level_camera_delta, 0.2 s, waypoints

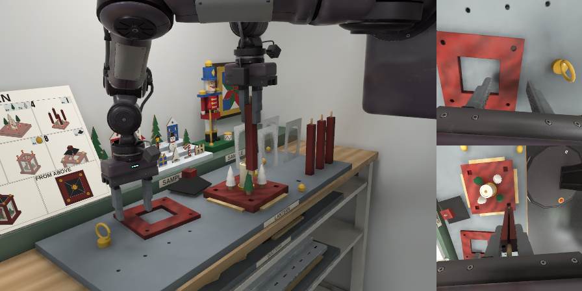R 69 151 809, 1 100 0, 76 -1 -65, 19. L -196 335 733, 0 100 0, -76 0 -65, 58. Base. Camera 391, -1 26 97, 100 3 0

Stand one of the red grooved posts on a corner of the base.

R498531499500500501481 L501500501500501500500 B500500500
